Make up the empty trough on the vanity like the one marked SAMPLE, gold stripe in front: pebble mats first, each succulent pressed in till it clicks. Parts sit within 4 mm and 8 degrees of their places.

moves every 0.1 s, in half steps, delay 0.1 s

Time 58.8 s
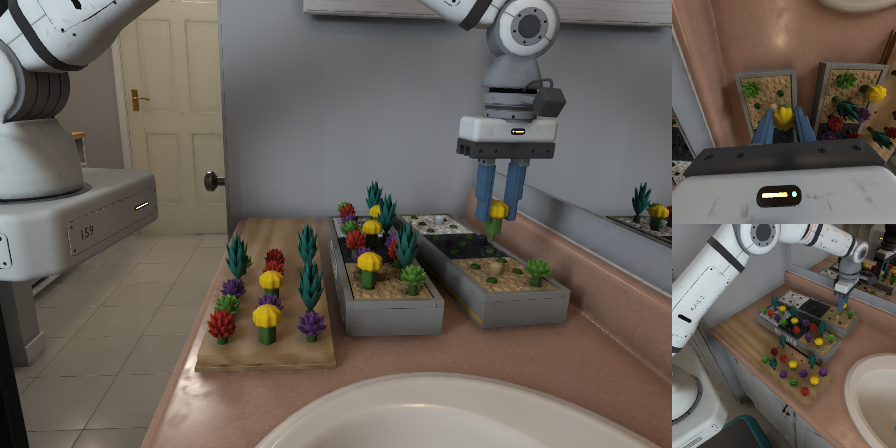C516 R554541398499600500402500482028e470444409

R501528498
hold
R499500502
hold
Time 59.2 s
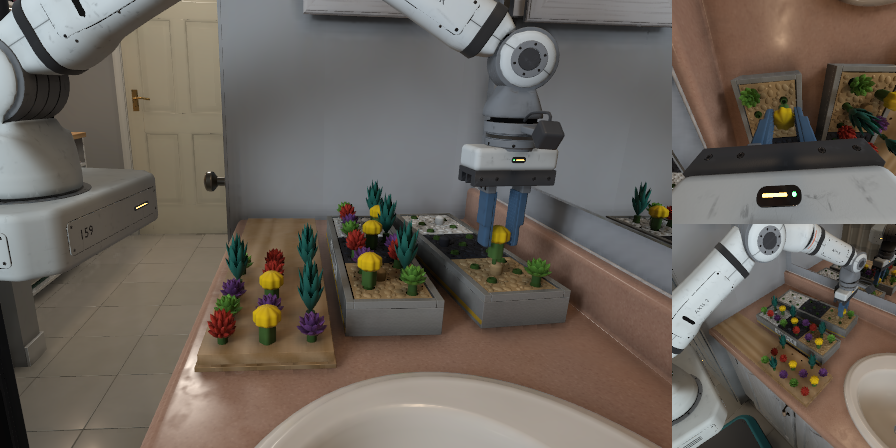C516 R555548398500600501401500483028e472448409

hold
hold
R500514500
R502530501
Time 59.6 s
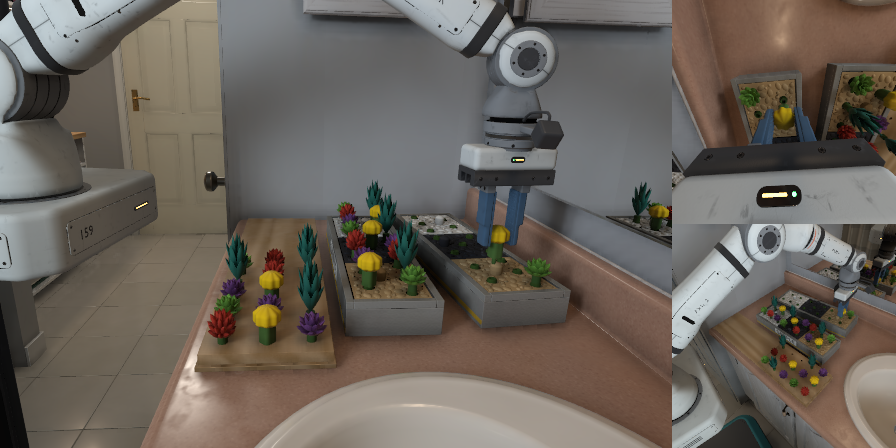C516 R555548398500600501401500483028e472448409

R502534501
R500526500
R498514499
hold
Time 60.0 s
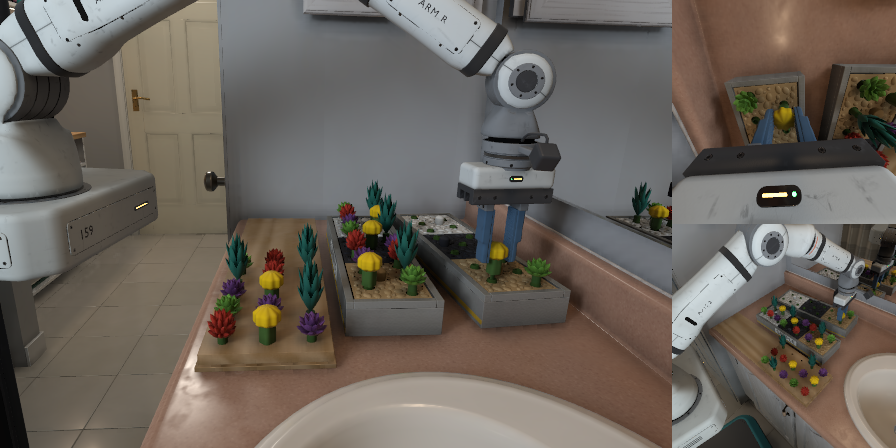C516 R555554399500600501401500483028e473451409

hold
R499498502
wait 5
R499510502
R499520502
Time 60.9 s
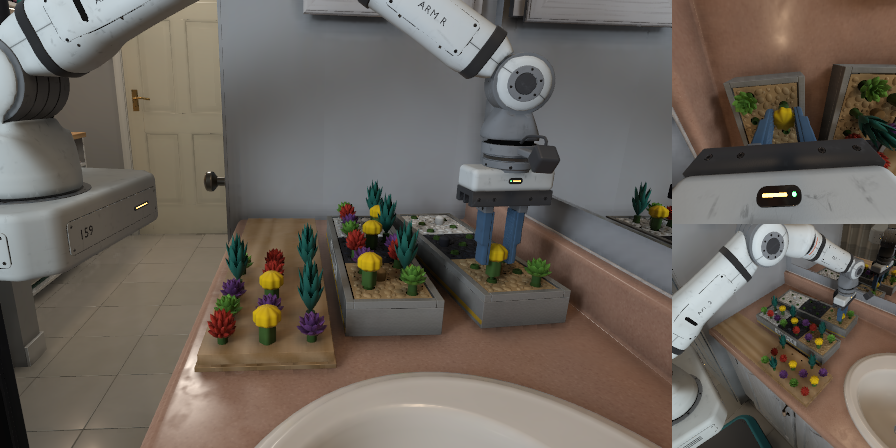C516 R555555399500600500401500483028e474451409

R500522500
R500522500
hold
R500520500
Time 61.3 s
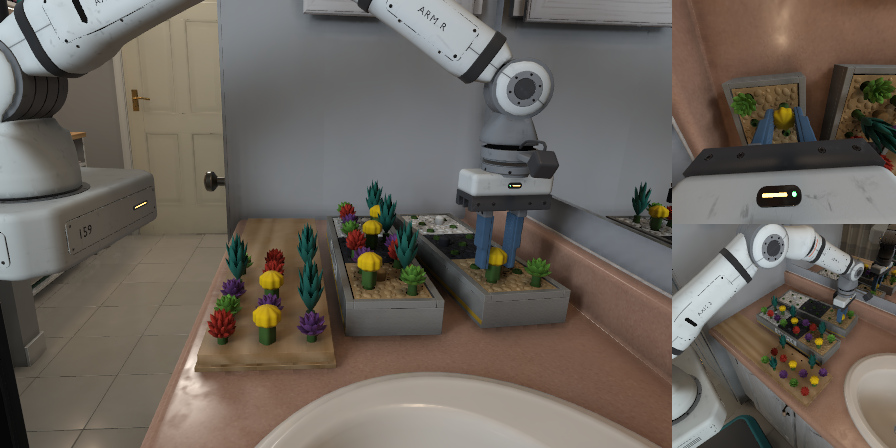C516 R555556399500600500401500483028e474453409

R500510500
R500498500
R499496502
hold
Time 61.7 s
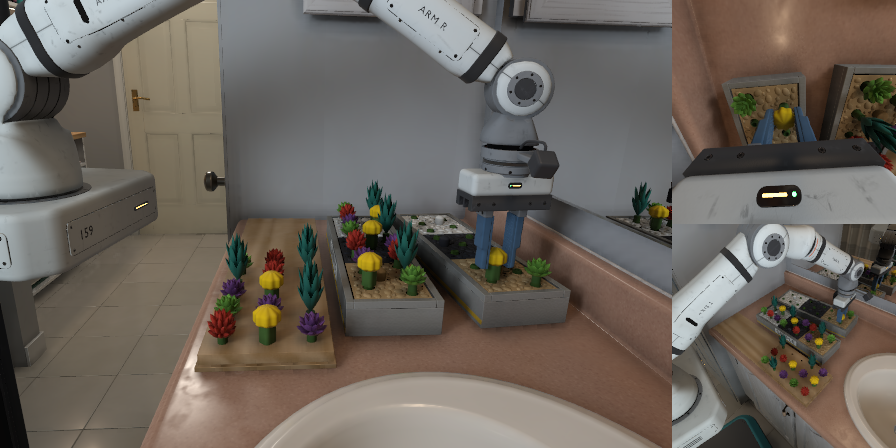C516 R555556399500600500401500483028e474452409

hold
R500496500500500500512
hold
hold
hold
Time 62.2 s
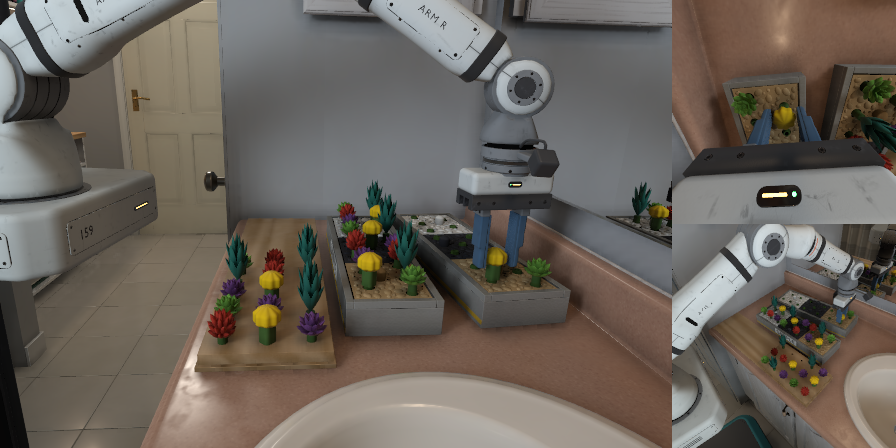C516 R555556399500600500401500483039e474452409

hold
hold
R497470500
R492444497500498500500
R466434485500492500500
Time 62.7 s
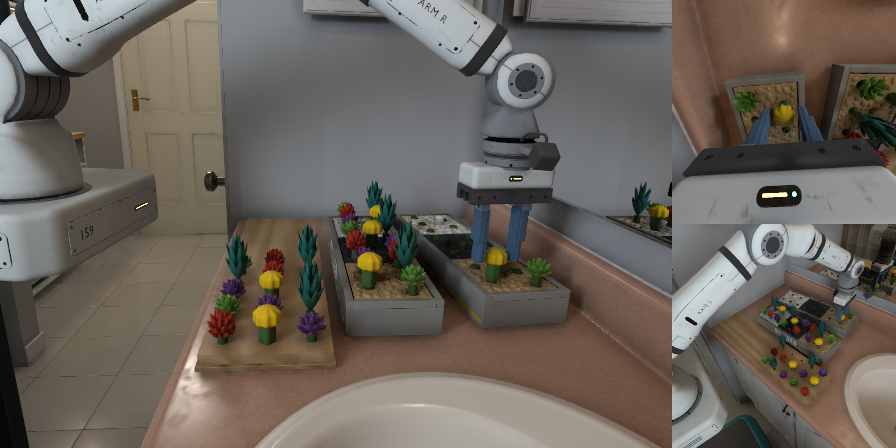C516 R555552399500600500401500483040e473451409

R436446473500484500504
R416468463500478500500
R406490459500474500500
R402504458499474502500
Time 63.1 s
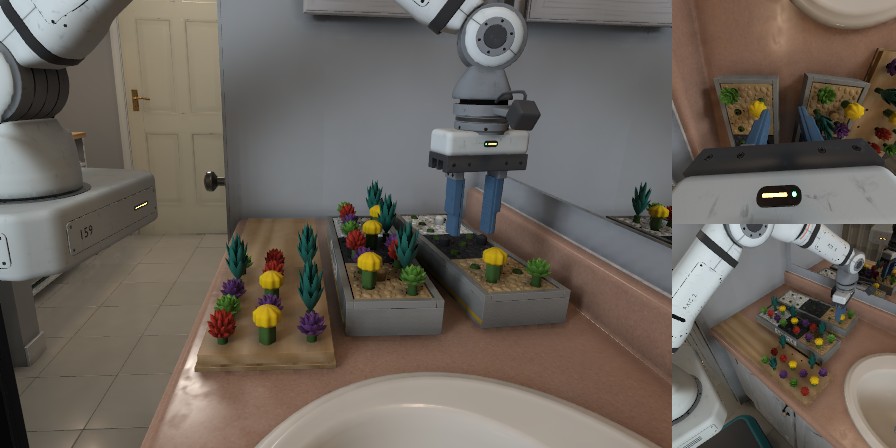C516 R542543392501600500404501471040e464437407

R400506457499474502500
R400506457500474500500
R400506457502476501500
R402504458500476503500
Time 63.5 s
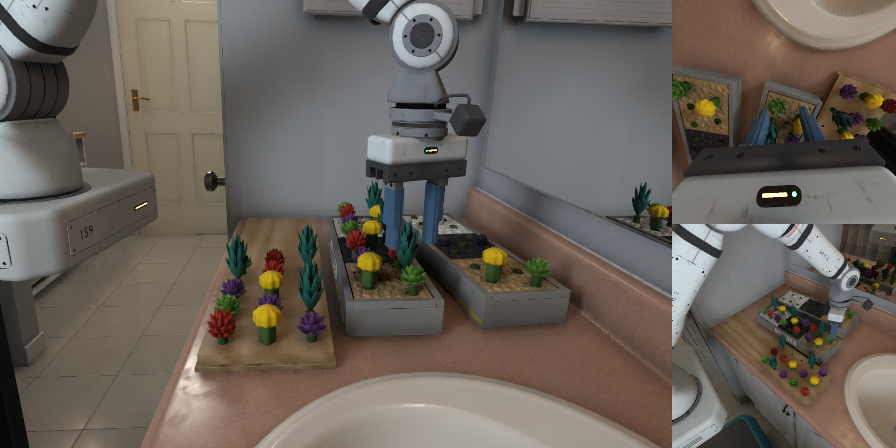C516 R521544383501600500412501453044e453426402

R405504457499476502500
R411504462499476502500
R423504466500480500500
R440504473500484500500
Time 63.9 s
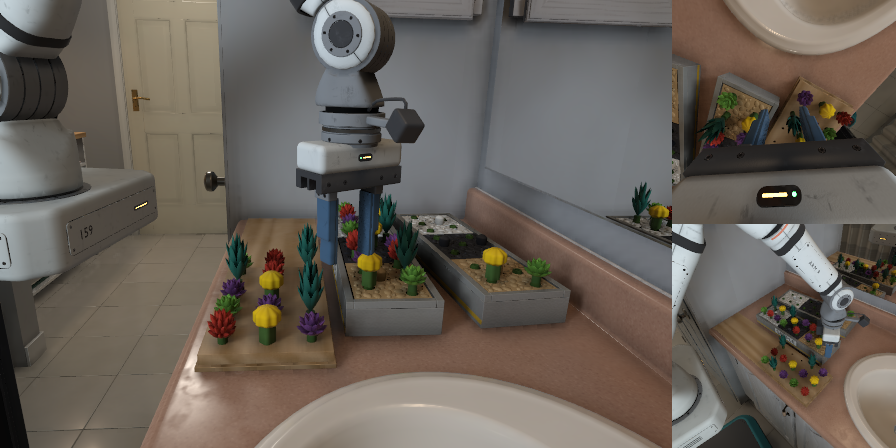C516 R502545374500600500421500438044e443419398

R457502481499488502500
R475502489499494502500
R492500497
hold
